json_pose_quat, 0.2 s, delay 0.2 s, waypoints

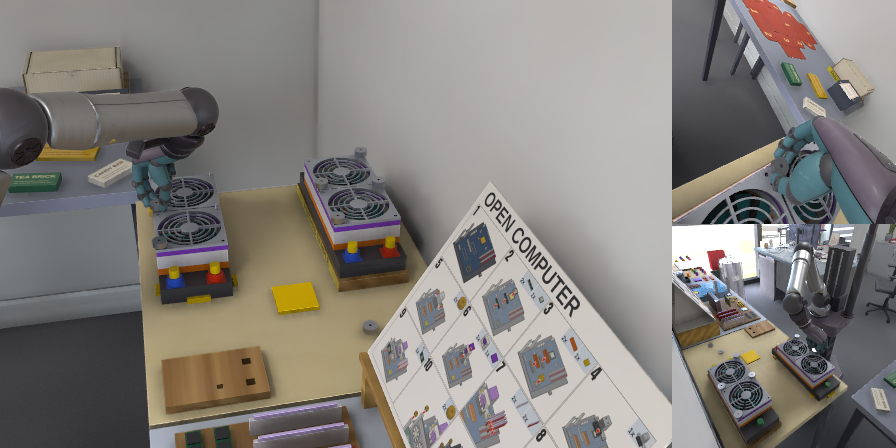R 473 240 98, 0 -1 -100, -41 91 -1, 18, tips 14 30 124, 24 62 125, 7 63 125, -10 40 60, -21 40 55. Base. Camera 245 -1001 848, 36 76 -54, 91 -41 2
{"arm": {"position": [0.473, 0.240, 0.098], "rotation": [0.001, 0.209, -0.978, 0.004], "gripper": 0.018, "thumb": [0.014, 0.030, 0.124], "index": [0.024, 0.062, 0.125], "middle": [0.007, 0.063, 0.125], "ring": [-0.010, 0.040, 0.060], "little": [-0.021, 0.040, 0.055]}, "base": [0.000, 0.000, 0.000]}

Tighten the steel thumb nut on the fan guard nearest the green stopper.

{"arm": {"position": [0.473, 0.240, 0.100], "rotation": [-0.001, -0.100, -0.995, 0.001], "gripper": 0.003, "thumb": [0.016, 0.040, 0.121], "index": [0.023, 0.059, 0.124], "middle": [0.006, 0.061, 0.123], "ring": [-0.010, 0.041, 0.058], "little": [-0.021, 0.040, 0.053]}, "base": [-0.001, 0.000, 0.000]}
